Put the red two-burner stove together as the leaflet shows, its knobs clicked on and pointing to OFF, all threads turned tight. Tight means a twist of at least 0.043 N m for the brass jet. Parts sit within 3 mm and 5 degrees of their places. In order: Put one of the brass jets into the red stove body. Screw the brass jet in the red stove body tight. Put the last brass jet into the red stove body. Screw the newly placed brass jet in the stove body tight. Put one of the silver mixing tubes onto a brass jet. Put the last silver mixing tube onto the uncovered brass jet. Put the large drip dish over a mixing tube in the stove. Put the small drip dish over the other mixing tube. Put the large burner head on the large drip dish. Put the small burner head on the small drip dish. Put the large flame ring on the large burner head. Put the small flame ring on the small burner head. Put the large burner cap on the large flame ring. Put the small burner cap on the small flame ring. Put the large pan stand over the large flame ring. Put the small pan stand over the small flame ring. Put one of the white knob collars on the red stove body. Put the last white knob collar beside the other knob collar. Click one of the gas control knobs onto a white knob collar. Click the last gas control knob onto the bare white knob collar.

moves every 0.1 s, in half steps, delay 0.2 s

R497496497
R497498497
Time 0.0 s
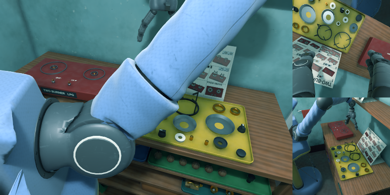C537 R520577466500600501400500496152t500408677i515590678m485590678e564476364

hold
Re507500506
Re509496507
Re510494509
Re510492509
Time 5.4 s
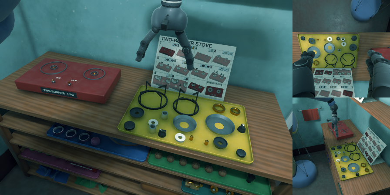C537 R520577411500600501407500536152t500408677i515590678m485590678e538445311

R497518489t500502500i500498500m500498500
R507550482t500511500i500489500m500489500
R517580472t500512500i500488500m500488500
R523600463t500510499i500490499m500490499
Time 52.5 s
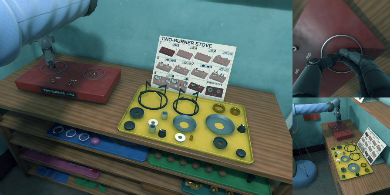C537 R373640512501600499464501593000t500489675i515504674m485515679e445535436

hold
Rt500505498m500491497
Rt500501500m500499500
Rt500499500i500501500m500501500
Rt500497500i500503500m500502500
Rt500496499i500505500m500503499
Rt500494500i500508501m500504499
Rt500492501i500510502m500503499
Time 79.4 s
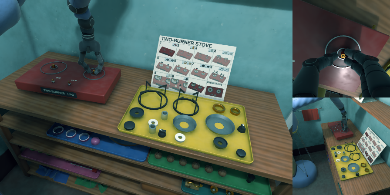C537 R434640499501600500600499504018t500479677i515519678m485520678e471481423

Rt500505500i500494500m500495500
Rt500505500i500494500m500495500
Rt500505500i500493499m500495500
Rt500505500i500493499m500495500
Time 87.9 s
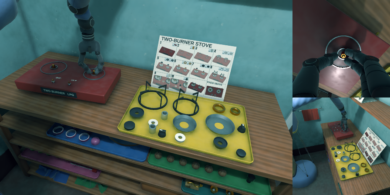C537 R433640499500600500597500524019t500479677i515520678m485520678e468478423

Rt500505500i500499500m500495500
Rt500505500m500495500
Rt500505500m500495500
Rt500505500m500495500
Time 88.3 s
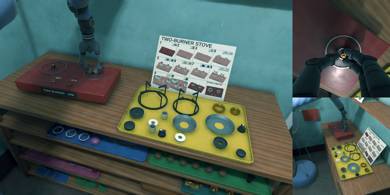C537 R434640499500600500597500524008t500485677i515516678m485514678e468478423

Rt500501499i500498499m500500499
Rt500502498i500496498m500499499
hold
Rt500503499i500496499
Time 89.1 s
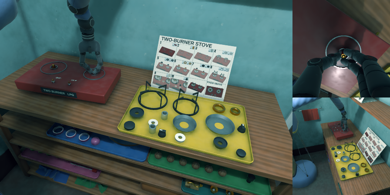C537 R433640499500600500597500524001t500489676i515516678m485509677e468478423

R499498504501602499500m500499500
R500498503499606499500
R499496501499606499500
R499498501500606497500
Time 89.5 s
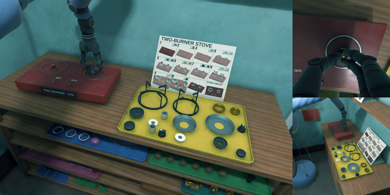C537 R433640500500600500595500470000t500490676i515514678m485509677e476485422

R500498500501604499500t500503499e528546497
R500496500501606499500t500504499i500498500
R500496497499604499500
R500498497499604499500t500504498i500498499
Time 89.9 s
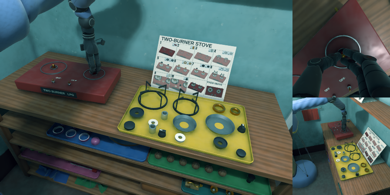C537 R434640501500600500545500411000t500489676i515514678m485508677e484495421

R500498497500602500500e520546497
R499500496500602500500
R499498496500600497500
R497498494499600499500
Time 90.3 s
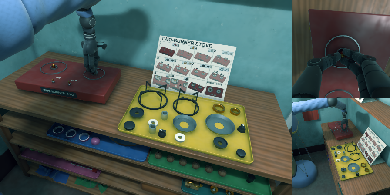C537 R435640501500600500468500405000t500488677i515513678m485508677e490504419

R496498493500600500500e511540497
R496498493500600500500
R494498492500600500500
R494498492499600499500
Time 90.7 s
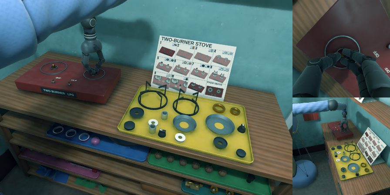C537 R436640500500600500411500454000t500488677i515513677m485508677e495513418

R493498493499598499500e503538500
R490498496500598500500e503532500
R489498494500596500500
R489498494500594500500
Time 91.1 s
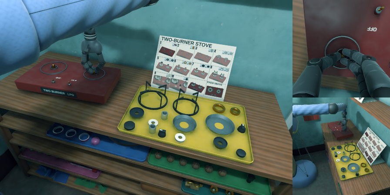C537 R437640499501600500404501527000t500488677i515512677m485508677e498521416

R489498497500594500500
R489498497500596500500e499528499
R487498499500596500500
R487498499500596500500
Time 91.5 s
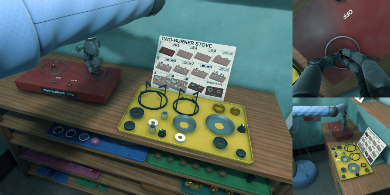C537 R436640498500600500446500584000t500488677i515512677m485508677e499528415

R489498500501590499500
R489498500501560499500
hold
R492498500500502500500
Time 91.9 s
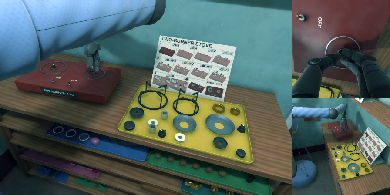C537 R435640498501600500514500599000t500489676i515512677m485509678e499533415

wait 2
Rt500503499
Rt500498500i500503501m500503500
Rt500492500i500506501m500508500
Rt500490500i500507501m500510500
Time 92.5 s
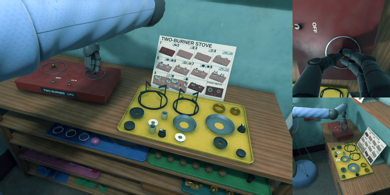C537 R435640498501600500525500597000t500489676i515512677m485509678e499534415

Rm500509501
Rm500507501
Rm500503500
Rm500500501
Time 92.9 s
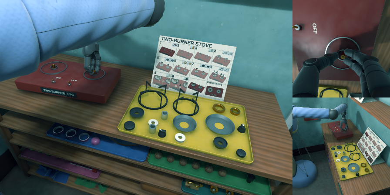C537 R434640498501600500524500597017t500480676i515519678m485519678e499534415

R497498500500482500500m500499500e494484506
R500498500500442500500m500498500
R500496500500412500500e496470504
R501496499499404501500
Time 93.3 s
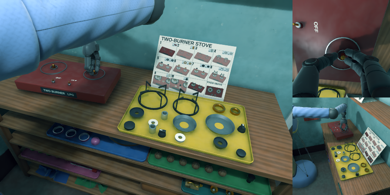C537 R434640498501600500513500599019t500479676i515519678m485520678e499533415

R503496500500404500500
R503498500500404500500e494474503
R501498501500404500500
R499496501500402500500
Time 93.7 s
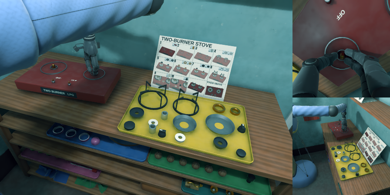C537 R435640498501600500444501583018t500479676i515519678m485519678e498526416

R499496501499404501500e489470508
R499498501499402501500
R497498503501402501500
R496500501501404501500e484468507
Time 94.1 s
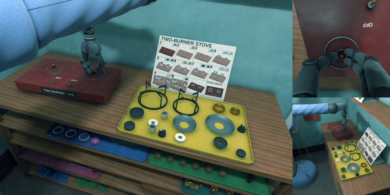C537 R436640499500600500403501524018t500479676i515519678m485519678e497519417

R499496501500400500500m500501500
R497496503500398500500m500501500
R497496503500398500500
R494496500500398500500
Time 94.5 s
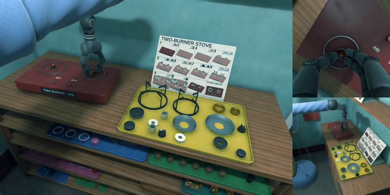C537 R435640500500600500413500451018t500479676i515521678m485519678e494511418

R494498500500400500500e472464511
R494496500501398501500
R493496499501394501500
R494498497500394500500e469462509
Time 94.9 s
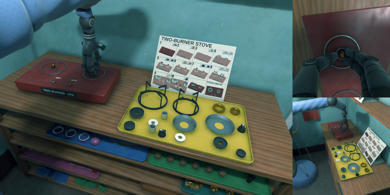C537 R435640501501600500471500404018t500479676i515520678m485519678e489503420

R497498497500394500500
R499496499500392500500
R501496499500394503500e465462507
R500498500500394503500
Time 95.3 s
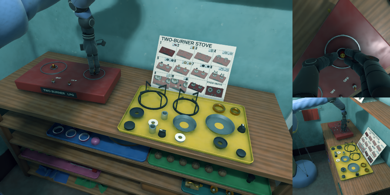C537 R434640500501600500549499413018t500479676i515520678m485519678e483494421

R500496503500394500500
R497496503500404500500
R497498503501442501500
hold
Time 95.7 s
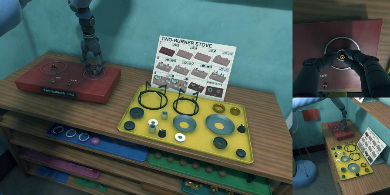C537 R435640501501600500597499474018t500479676i515520678m485519678e474484423

R499496499500498500500
hold
hold
Rt500505500i500495500m500495500
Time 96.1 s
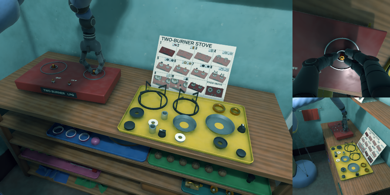C537 R435640501501600500600499491018t500479676i515520678m485519678e471482423

hold
Rt500505500i500495500m500495500
Rt500505500i500495500m500499500
Rt500505500i500495500m500501500
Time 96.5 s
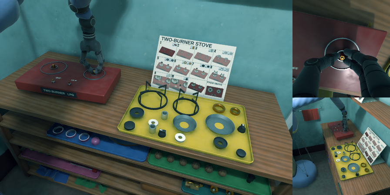C537 R434640501501600500600499491011t500483676i515516678m485516678e471482423

Rt500502500i500495500
Rt500499500i500495500
Rt500504499i500498499m500496499
Rt500509496i500495497m500492497
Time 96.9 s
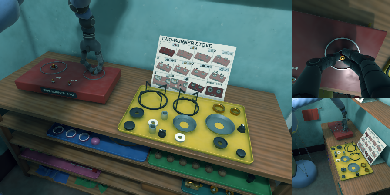C537 R434640501501600500600499491005t500486677i515510678m485517679e471482423

Rt500514494i500492496m500488496
R499498499t500514493m500488495
Rt500513494i500495498
R500498497500510500500
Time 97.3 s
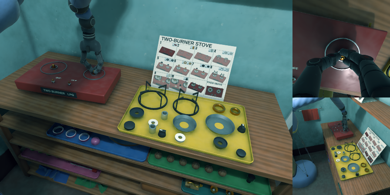C537 R434640501500600500600500491000t500488676i515504675m485515678e471482423

R503496497500548500500m500488496e531532497
R506496497501586499500
R507498496501604499500
R506498494499606499500
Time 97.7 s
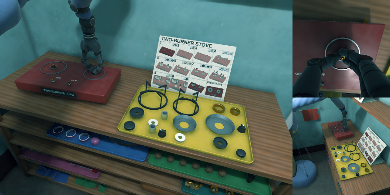C537 R435640501500600500594500467000t500489676i515502675m485515678e474484423

R503498492499606499500
R501496490499606499500t500513494
R501498487499606499500e533548493
R499498487499606499500e525544494
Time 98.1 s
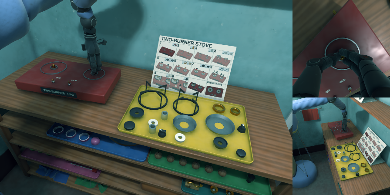C537 R436640501500600500543500410000t500488676i515502675m485514678e484494421

R496496487499602499500
R493498487499602499500t500514494
R492498489499600499500m500490496
R490498487500600500500e516542496
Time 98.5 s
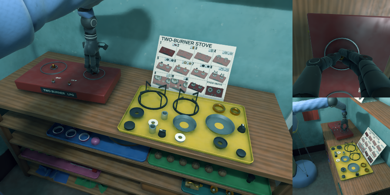C537 R437640500500600500466500406000t500487676i515502675m485514678e491503419

R487498487500602500500
R487498490499600499500t500515493
R484498493499598499500m500491496
R483498494500600500500e503540500
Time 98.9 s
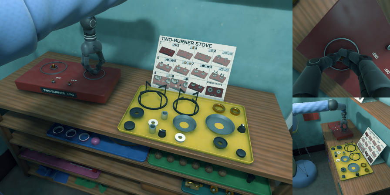C537 R437640498501600501410501455000t500487676i515501674m485513678e496511417

R484498496500600500500e501536501
R483496497500602500500e499538501
R483496500500600500500e497544503
R484498501501600501500m500490496e500540500
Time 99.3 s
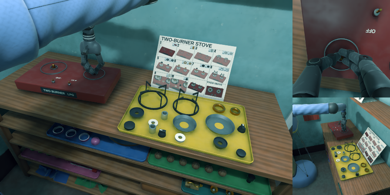C537 R435640498501600500404501529000t500488676i515502674m485514678e497519416

R484496504501600501500e497532500
R486496506500602500500
R489498506500582500500t500514494
R492498503500542500500m500489495
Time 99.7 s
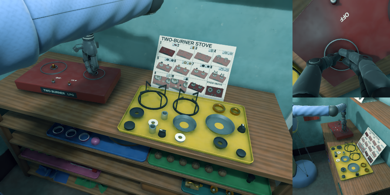C537 R434640498501600500450500587000t500488676i515502674m485514678e498526416

R493498501
Rm500487495
hold
hold
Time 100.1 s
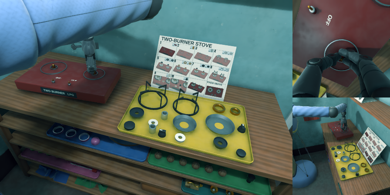C537 R433640498501600500477501597000t500488676i515502675m485516678e497530416

Rt500507497i500499499m500493497
Rt500501500i500499500m500499500
Rt500499500i500501500m500501500
Rt500498500i500503500m500503500
Rt500497499i500505500m500504499
Rt500494500i500511502m500506500
Rt500493500i500512502m500502500
Ri500511502
Ri500507502
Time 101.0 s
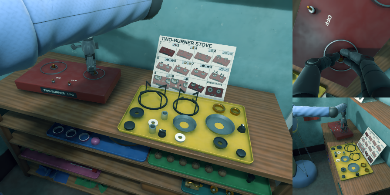C537 R433640499501600500477500597007t500484676i515507675m485520678e497530416

Rm500499500
Ri500502501
hold
hold
R499476499t500492500i500509500m500508500e499472501
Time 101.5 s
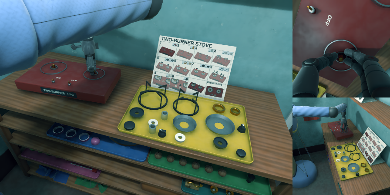C537 R433640499501600500476500597018t500479676i515518678m485520678e497530416

R501458496500498500500i500510500
R514458486500492500500m500507500e514440494
R535478470500486500500i500503500e530430482
R564484453500476500500e545422466
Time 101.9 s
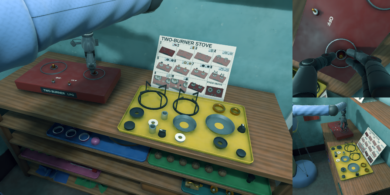C537 R433635498500600500475500597032t500472676i515526678m485526678e498525416

R586492436499466501500e565444449
R599500426499462501500e579470435
R602500426499460501500
R600502425499458501500
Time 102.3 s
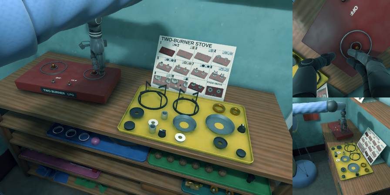C537 R449633487501600500456500590035t500471676i515528678m485528678e508510408

R598502425499460501500e575488422
R599502426500460500500e568484421
R599500426500460500500
R599502426499460499500e566508414
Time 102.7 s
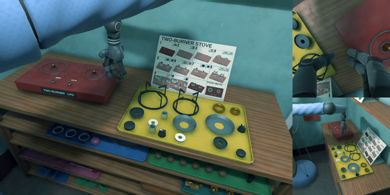C537 R471634471500600501431500572035t500471676i515528678m485528678e526505391

R602502426499460499500
R599506426499460499500
R599506426500462500500e548496412
R593512429500462500500
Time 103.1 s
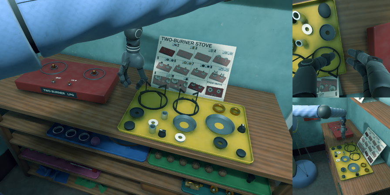C537 R494635455500600500412500548035t500471676i515528678m485528678e541504371

R588522435500464500500
R583532439499466499500
R576538443499470499500e523516446
R562534455500476500500e520524452
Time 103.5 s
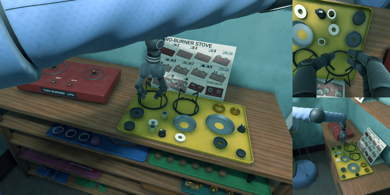C537 R515640440500600500402500521035t500471676i515528678m485528678e551505352

R545524466501482499500e520538452
R528516475501486499500e513534467
R518512482499492499500
R511504492499496499500
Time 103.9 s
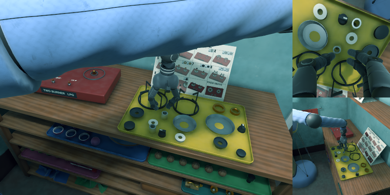C537 R527647431500600500400500504035t500471676i515528678m485528678e556510340

R506502494
R501498496501498499500
hold
hold
